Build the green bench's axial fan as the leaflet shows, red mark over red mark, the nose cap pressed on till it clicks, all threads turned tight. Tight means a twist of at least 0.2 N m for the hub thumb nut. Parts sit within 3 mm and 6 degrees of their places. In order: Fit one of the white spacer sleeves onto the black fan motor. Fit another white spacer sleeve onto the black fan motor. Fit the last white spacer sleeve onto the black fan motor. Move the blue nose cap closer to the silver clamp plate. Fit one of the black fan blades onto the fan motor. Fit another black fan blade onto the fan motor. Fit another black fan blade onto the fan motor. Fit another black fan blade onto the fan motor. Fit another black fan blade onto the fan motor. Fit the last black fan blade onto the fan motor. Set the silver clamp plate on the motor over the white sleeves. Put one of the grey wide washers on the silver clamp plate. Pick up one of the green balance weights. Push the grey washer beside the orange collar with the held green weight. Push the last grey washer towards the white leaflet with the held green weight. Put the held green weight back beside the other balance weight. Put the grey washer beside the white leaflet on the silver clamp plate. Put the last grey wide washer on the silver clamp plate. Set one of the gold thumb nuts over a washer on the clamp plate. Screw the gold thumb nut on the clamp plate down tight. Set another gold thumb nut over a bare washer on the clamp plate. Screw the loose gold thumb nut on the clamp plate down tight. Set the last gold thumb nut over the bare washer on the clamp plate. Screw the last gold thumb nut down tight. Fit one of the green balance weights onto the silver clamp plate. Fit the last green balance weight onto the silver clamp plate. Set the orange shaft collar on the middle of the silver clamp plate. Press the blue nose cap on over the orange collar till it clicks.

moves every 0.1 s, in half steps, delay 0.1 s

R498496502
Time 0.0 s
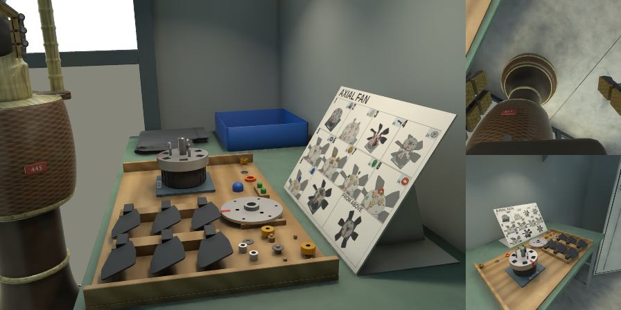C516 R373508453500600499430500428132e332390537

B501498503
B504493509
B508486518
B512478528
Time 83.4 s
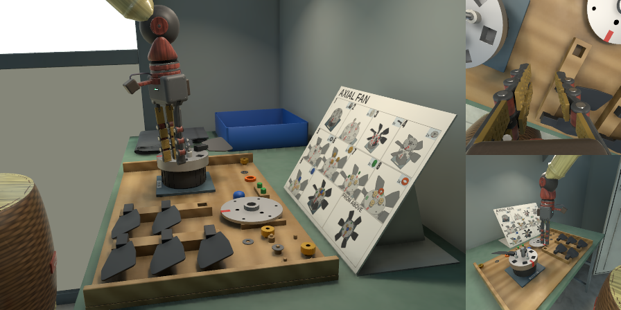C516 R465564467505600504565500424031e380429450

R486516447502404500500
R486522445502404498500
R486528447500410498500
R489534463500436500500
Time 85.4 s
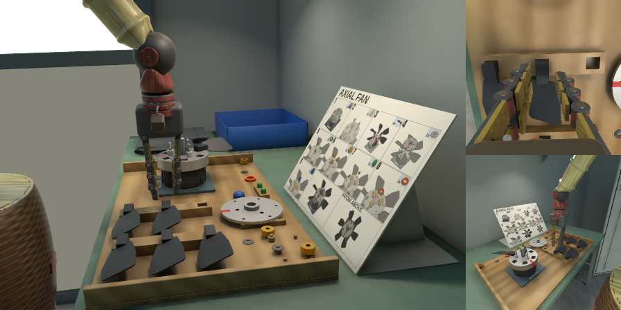C516 R461578450499600508598500517031e388433445

R498532500
R498516498
R498502498
hold
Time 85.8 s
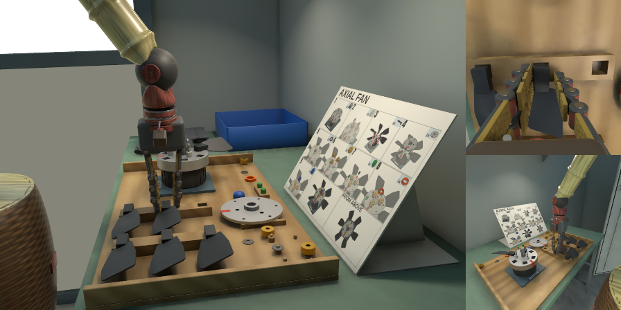C516 R461584450499600508598500517028e392436445

R498498500500502500485
R498498500
hold
hold
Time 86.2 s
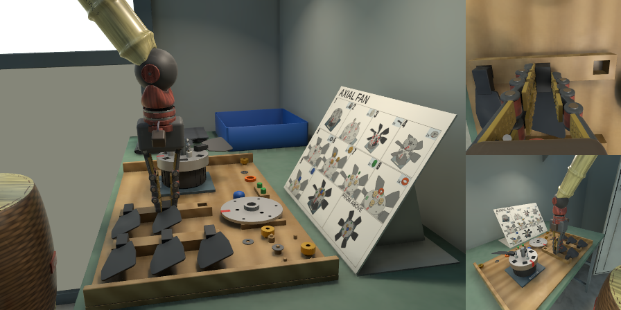C516 R460584451499600508599500516020e392436445

hold
R500496500500500500492
hold
hold
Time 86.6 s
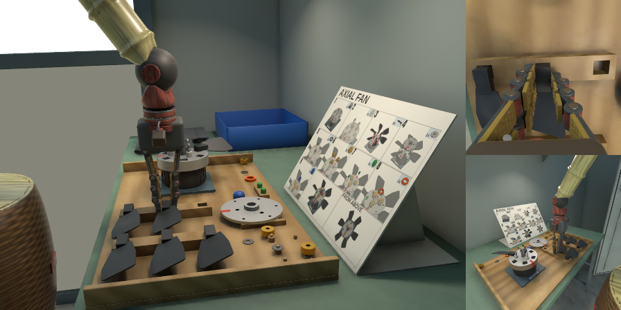C516 R460584451498600508599501516019e393436445

R500488498
R500480498
R500472500
R500464500
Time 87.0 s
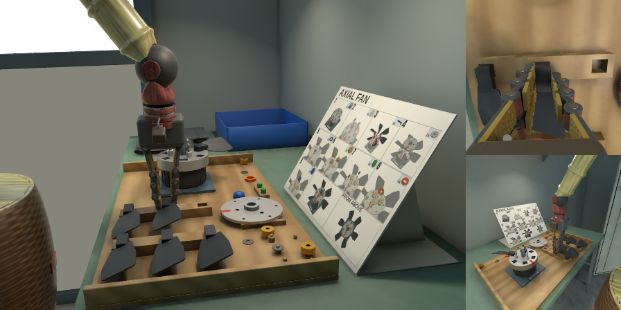C516 R460581451498600508599501517019e391435445

R500450502500506498500
R497438510500516498500
R499432536500544500500
R500436564498572502500
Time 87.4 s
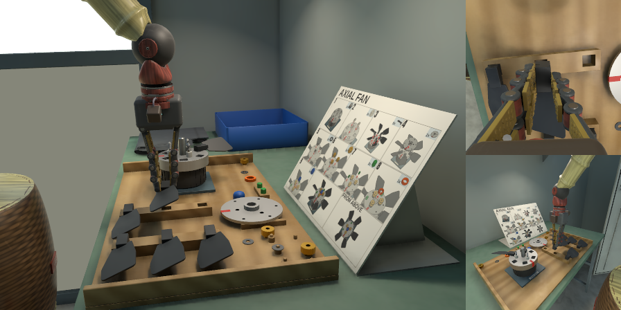C516 R461569454501600508600499500019e382431446

R499446574498586502500
R499452572498590500500
R499456566500590500500
R498458562500590502500
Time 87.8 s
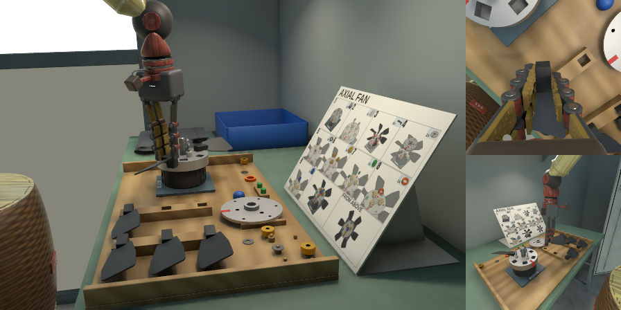C516 R461560468504600505584499446019e376428449

R500460560500592502500
R502460560500592502500
R498464560500592502500
R498470560500590502500
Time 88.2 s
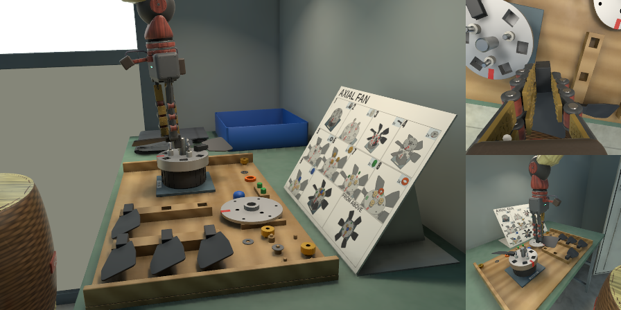C516 R461551484505600500523499403019e373426454

R500476564502590502500
R499486566502592502500
R499494570502592502500
R499498572502590502500
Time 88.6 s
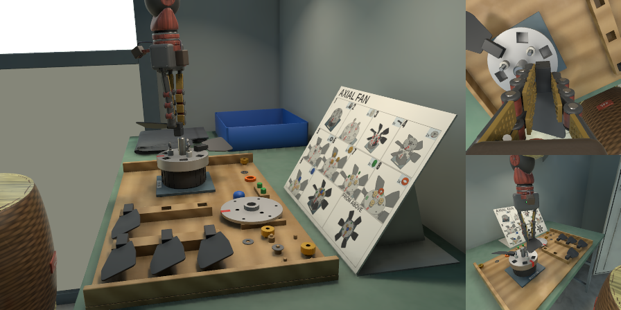C516 R461548497503600498464499407019e376427457

R499502576504590502500
R499510576504590500500
R499528566504586500500
R498544550504578500500
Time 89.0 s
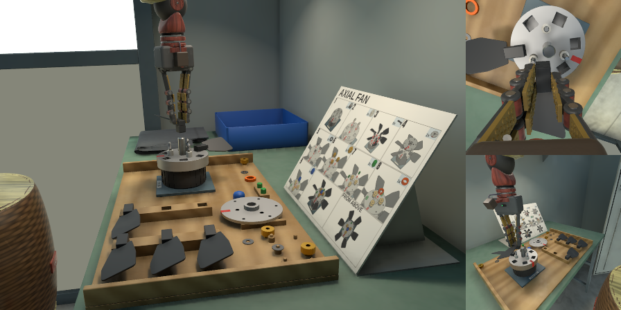C516 R462551516501600498410500456019e384431467

R498548524502556500500
R498538506502532500500
R498520496502514500500
hold
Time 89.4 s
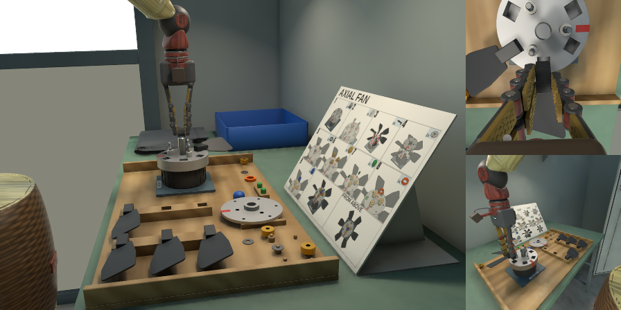C516 R462560519500600499401500483019e387433470

hold
hold
hold
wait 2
R498496496
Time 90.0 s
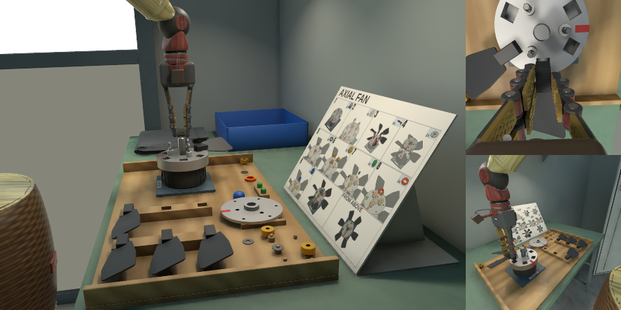C516 R461560519500600499401500483019e388434471

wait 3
R500498496
R498504496
R498508498
R498508498
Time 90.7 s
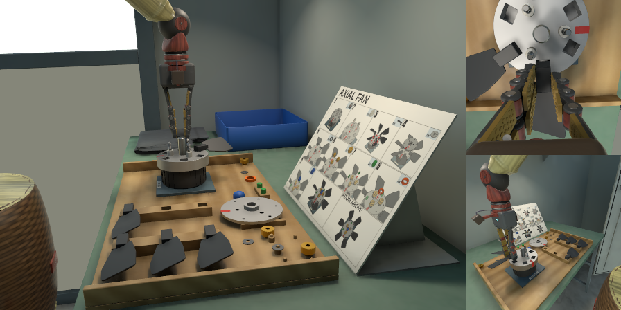C516 R461561519500600499401500483019e388434471

R500506498502500498500
R498508498
R498508498
R498508498
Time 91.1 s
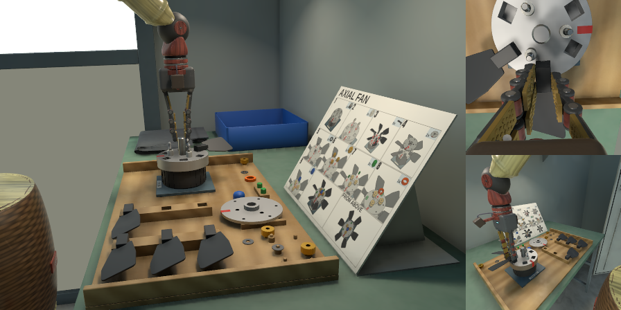C516 R461564519501600500401501483019e388434471

R500508498
R498508496
R498508496
R498506498
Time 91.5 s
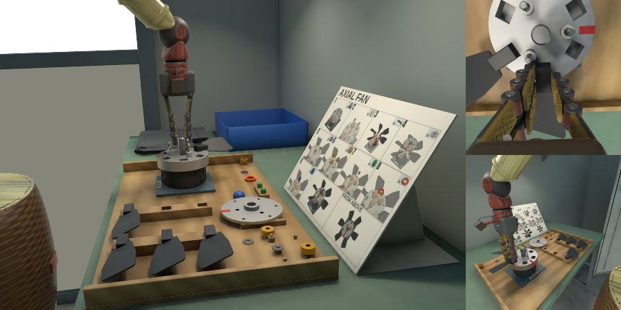C516 R461567519501600500401501483019e390435472

R498508498
hold
R500500496
hold
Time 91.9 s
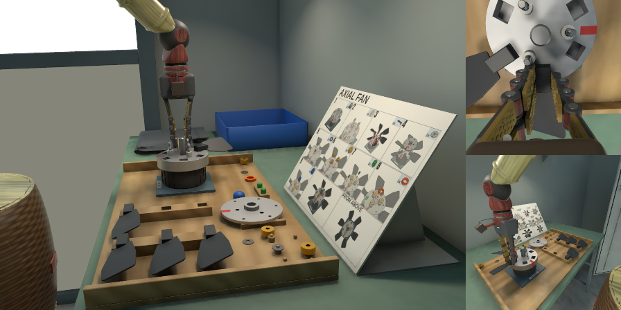C516 R461568519501600500401501483019e390436472

hold
R498498498500500500510
R498498498500500500508
hold
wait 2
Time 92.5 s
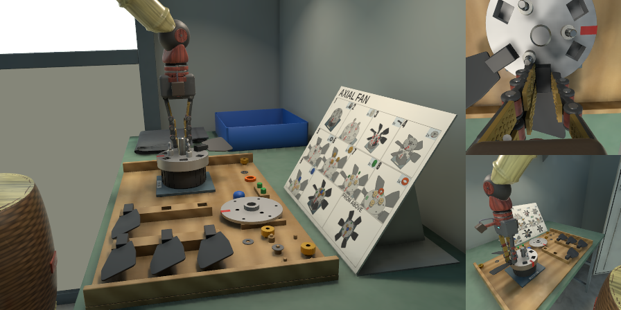C516 R461568519501600500401500483020e390436472

hold
hold
hold
R500478498
R500456496500498500504
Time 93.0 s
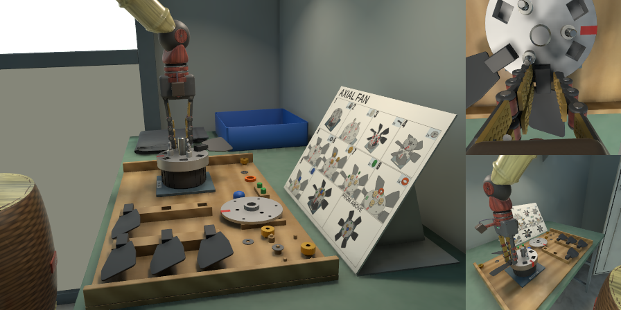C516 R461568519500600500401500483027e390436472

R497430492500492500500
R493420482500482500500
R485444453500454500500
R476480421498426500500
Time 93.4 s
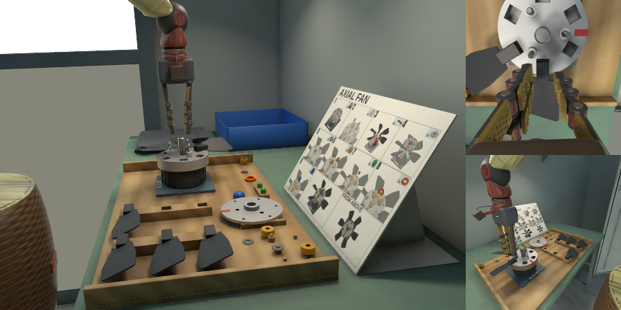C516 R461555517501600500403501477028e385432468

R476498411498412500500
R478502417498410500500
R479506425498408498500
R481510429498408498500
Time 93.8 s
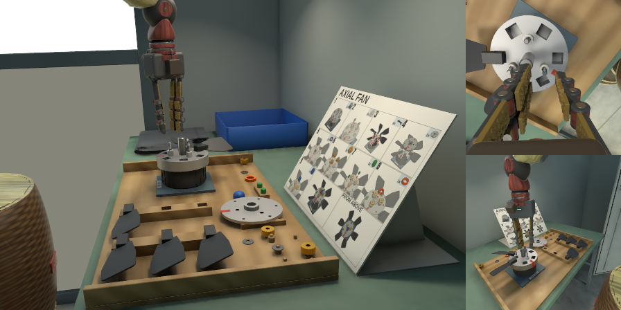C516 R456554500502600500433501425031e376428459

R479512431498408498500
R479514433498410498500
R481516435498410498500
R482516437500408498500
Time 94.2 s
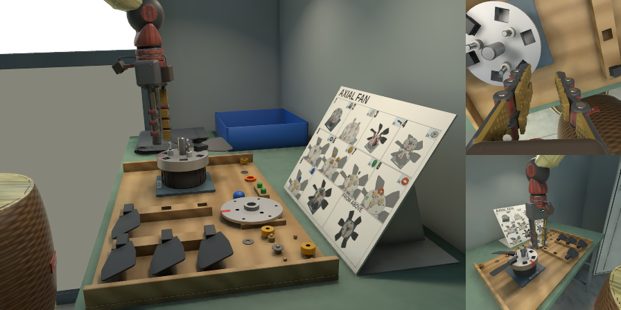C516 R452557486504600501496501400031e370426453

R482518437500408498500
R479520435500408498500
R479518435500408498500
R481518433502408498500
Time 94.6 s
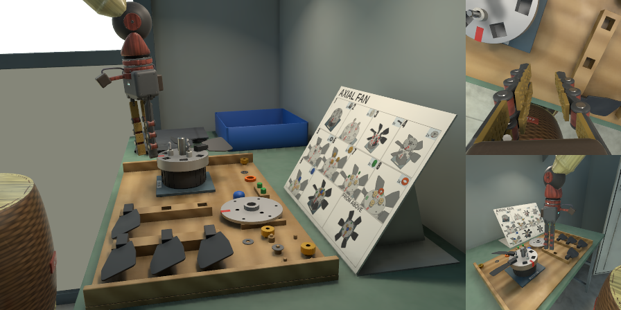C516 R448561472504600504560501420031e366426449

R479520429502408498500
R477522425502410498500
R477528423500414498500
R479532429500422500500
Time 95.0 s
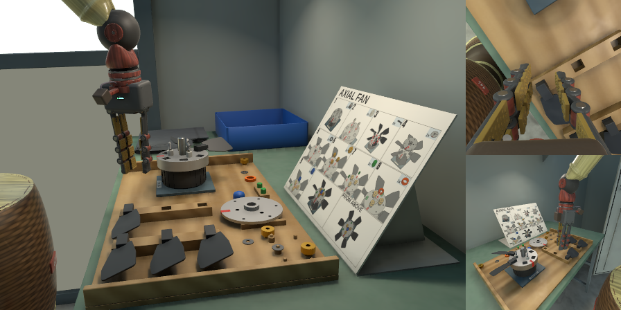C516 R444566457502600508597500476031e365427446

R487536453500448500500
R495534480498474500500
R496520496
R498504500
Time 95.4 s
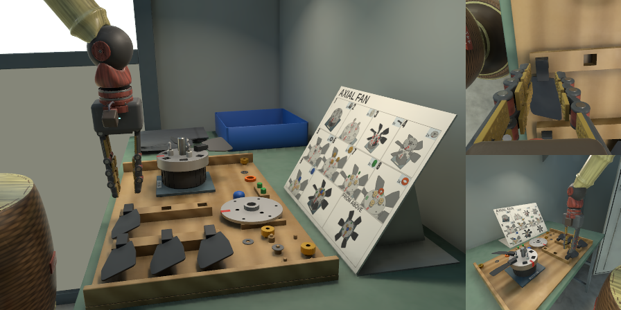C516 R441575447498600508599500517031e371429444

hold
hold
R500508500500500500497
R500520500
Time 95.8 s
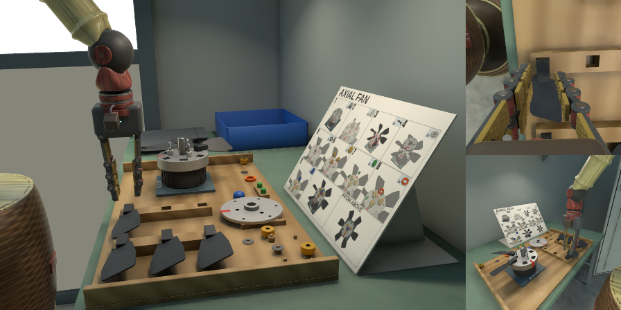C516 R441575447499600508599500517031e371429444

R498530498
R498532498500500498500
R498526498
R498516500
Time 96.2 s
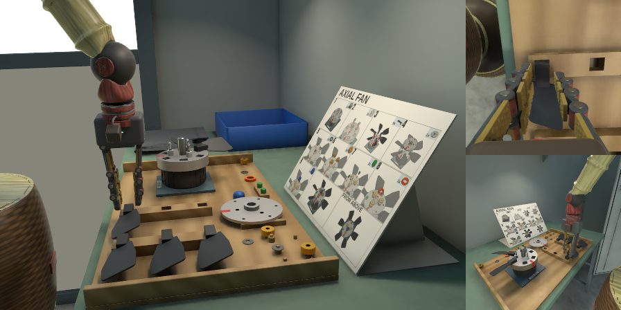C516 R441581447499600508599500517028e376431444

R498508500
hold
hold
R498496498500500500485
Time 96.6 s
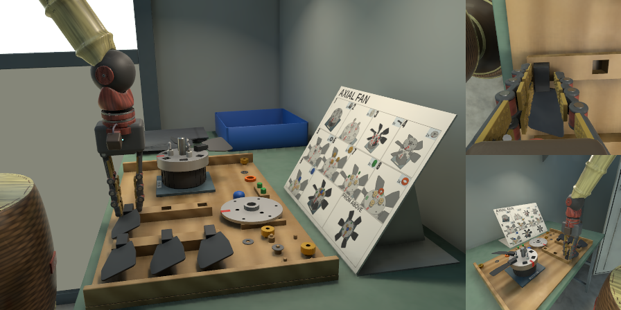C516 R441584447499600508599500517028e378432444

hold
hold
hold
hold
hold
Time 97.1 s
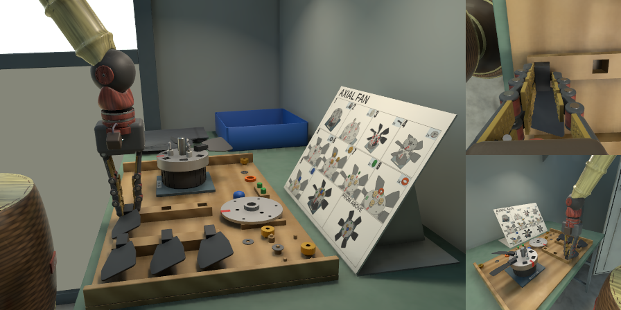C516 R441584447499600507599500517020e378432444

hold
hold
R500498500500500500492
hold
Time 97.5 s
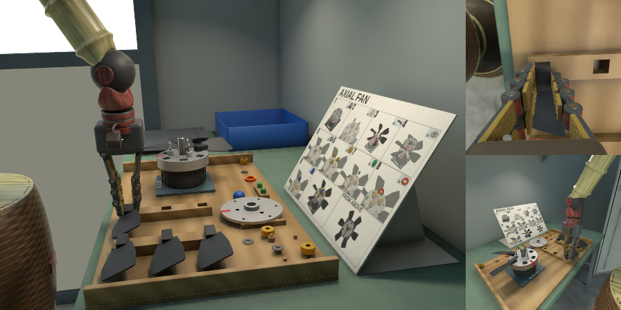C516 R441584447498600507599500517019e378432444

hold
hold
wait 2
R500488498
R500478498
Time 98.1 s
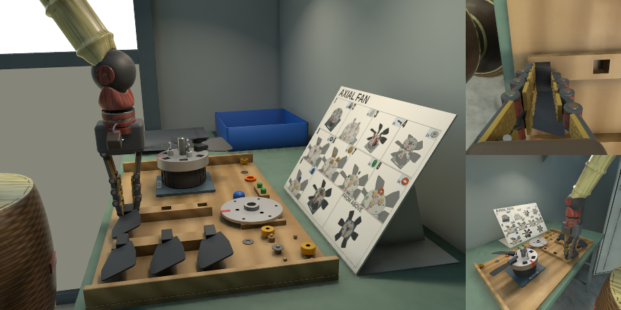C516 R441584447498600507599500517019e378432444

R500470500
R498462502500502498500
R501446508500508498500
R501432520500520500500
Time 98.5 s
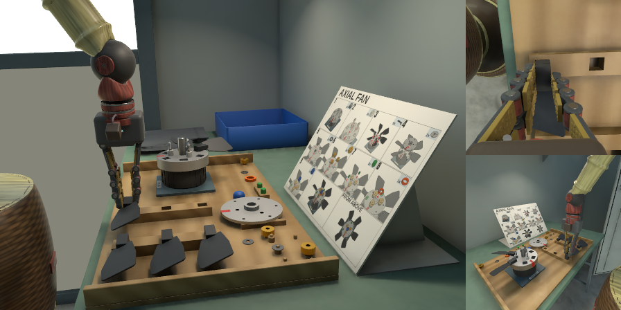C516 R441579447499600507599500516019e374430444

R505434550498544500500
R510442580498566500500
R513450593498578500500
R512454591500582502500
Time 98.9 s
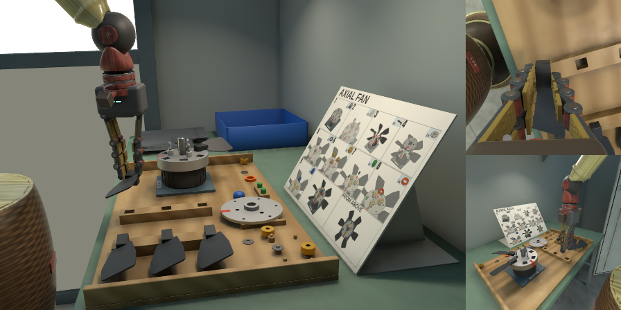C516 R442565457502600506599499485019e364426446

R512458585500584502500
R510458582500586502500
R510458584500588502500
R510458588500590502500
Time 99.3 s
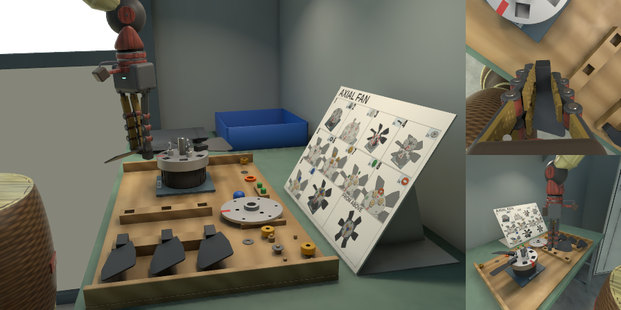C516 R445556477503600502571499430019e362425449

R512464591500592502500
R513476597500592502500
R513500593502586502500
R510530580502578502500
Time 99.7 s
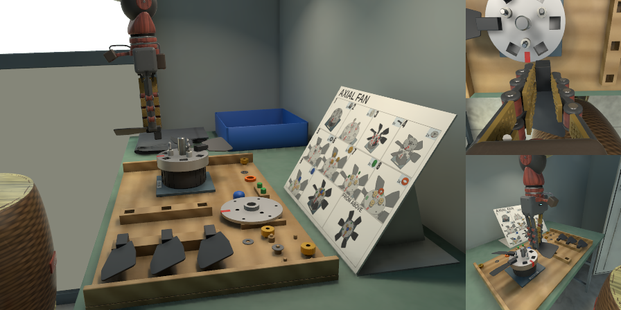C516 R448549497503600499511499401019e367425455

R506548552502560502500
R502548522502536502500
R498534502504518500500
R498514494
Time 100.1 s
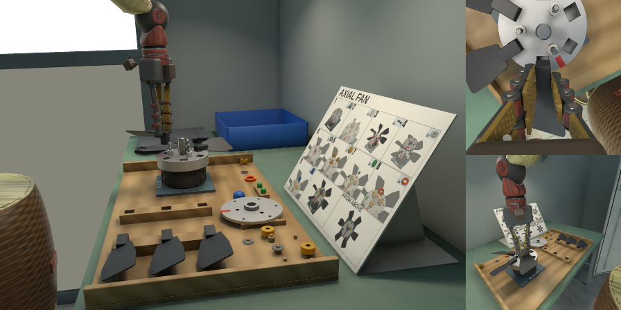C516 R450558510500600498467499406019e377429463

hold
hold
hold
hold
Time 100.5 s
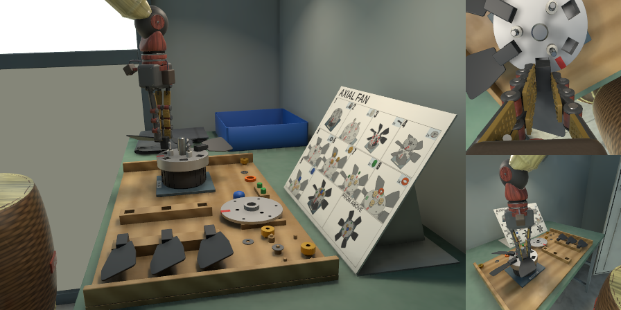C516 R450560509501600500465500406019e377429463

hold
R498500498
R498506498
R500510498
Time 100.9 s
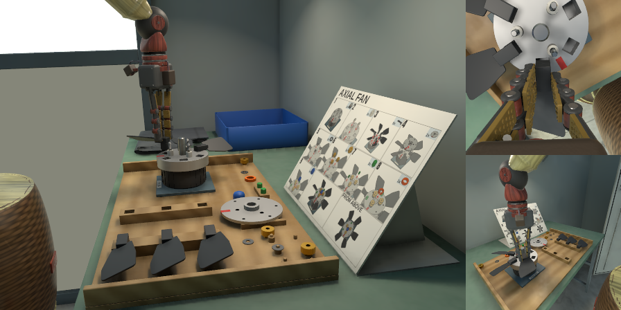C516 R450561510501600500465500406019e378430464

R500508498
R500506498
R498508498
R498508498
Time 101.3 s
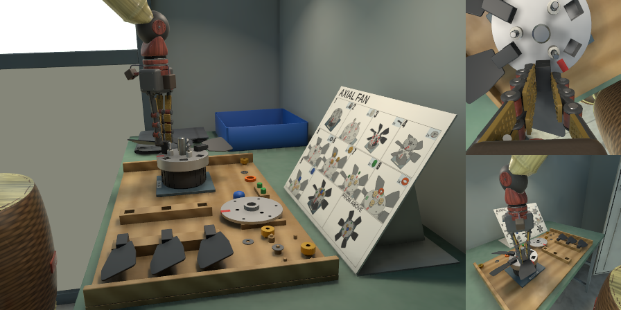C516 R450563510501600500465500406019e379430464

R498508498
R500510498
R500508496
R500508496
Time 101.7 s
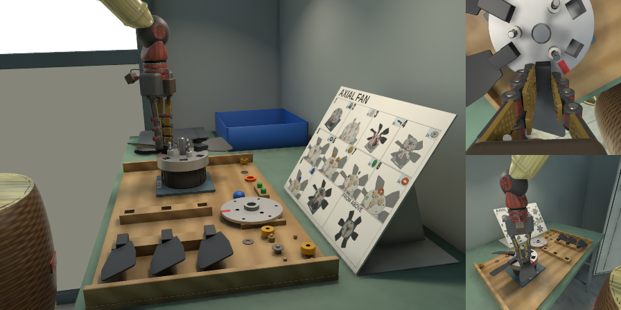C516 R450566510501600500465500406019e380431465

R500508498
R500508498
hold
hold
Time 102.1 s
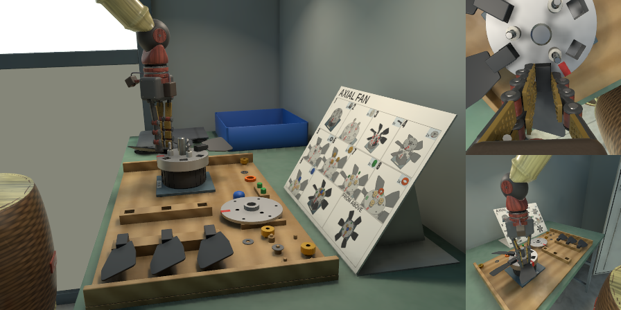C516 R450568510501600500465500406019e381432466

R498496498
hold
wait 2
R500496498500500500510
R500496498500500500508
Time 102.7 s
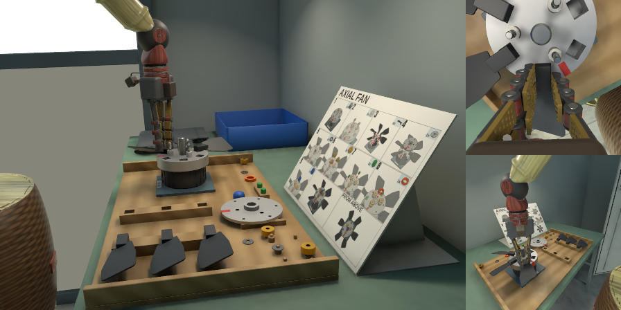C516 R450568510501600500465500406019e381432466

hold
hold
hold
hold
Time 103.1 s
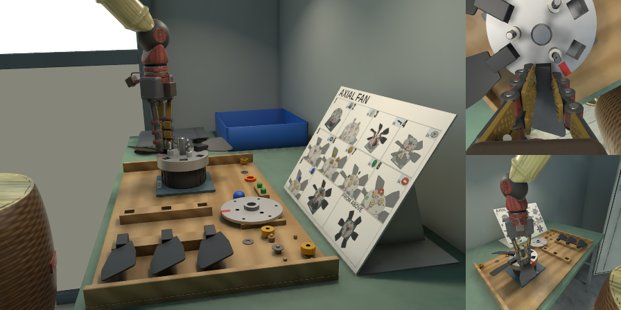C516 R450568510501600499465500406026e381432466

hold
hold
R498478496
R500458494500498500504
R505440480500490500500
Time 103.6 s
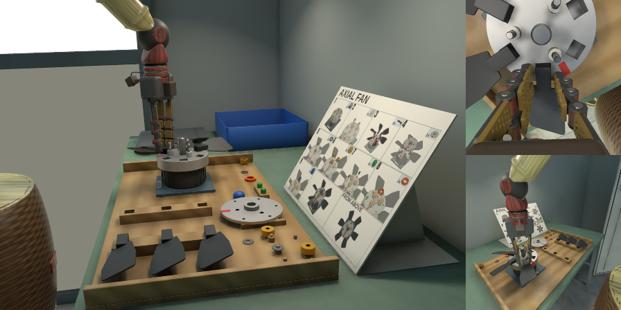C516 R450566510501600499465500406027e380431465

R513436459500478500500
R527454430500464498500
R536482407500450498500
R539502397500440500500
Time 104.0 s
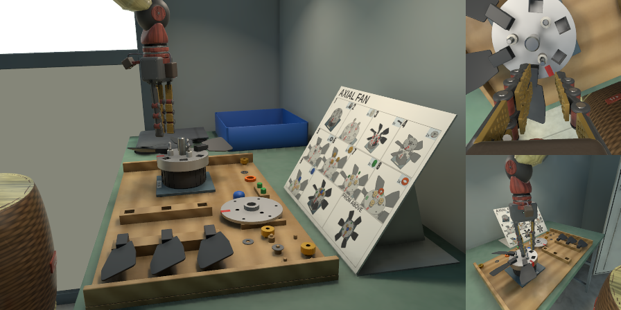C516 R453555501502600500480500402031e375428459

R541510397500434498500
R541516399500430496500
R539518399500428496500
R537520397500426496500
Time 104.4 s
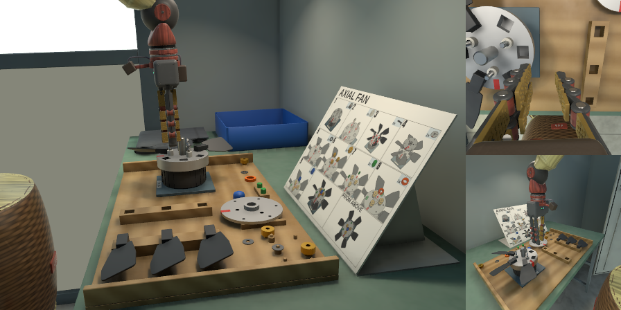C516 R462557479503600502528501404031e377428453

R539520397500424496500
R539520399500424498500
R539520399500426498500
R539520399502428496500
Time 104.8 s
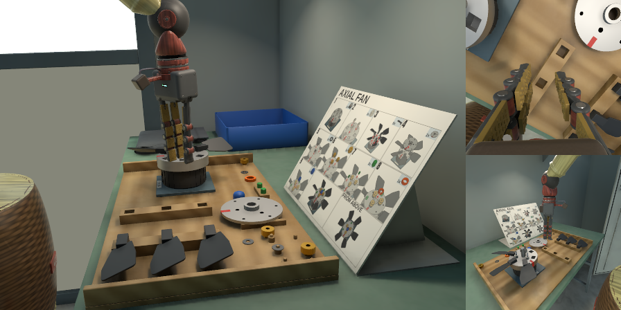C516 R470561458503600505575501434031e384430448

R539520397502428496500
R539520397500432498500
R539520401500438498500
R537524405500444498500
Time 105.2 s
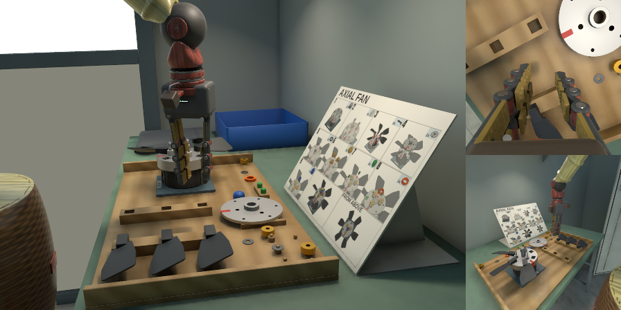C516 R479566436501600508598500481031e394434440

R532526416500452498500
R520532446500470498500
R506536477498486500500
R500524496
